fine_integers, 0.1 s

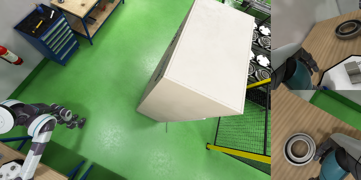R 753 -409 144, 15 70 -69, 5 -71 -70, 50, tips 21 23 153, 30 93 155, 5 93 154. L 870 -98 100, 2 -2 -100, -68 73 -3, 40, tips 22 -27 153, 30 -88 154, 5 -88 155. Base. Camera -265 916 1769, -33 -3 -95, -39 92 11
75293,-40854,14449,-23473,143,-2085,5037,2138,2257,15343,3026,9332,15472,544,9334,15431,87046,-9816,9996,-11467,29154,-381,4049,2189,-2728,15329,3015,-8807,15429,548,-8828,15484,0,0,0

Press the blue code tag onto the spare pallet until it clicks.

75244,-40768,14594,-23474,134,-2102,5071,2141,2266,15344,3028,9336,15469,561,9403,15411,87031,-9677,9096,-11453,29099,-424,4044,2182,-2747,15333,3010,-8828,15430,551,-8834,15480,-6,13,1
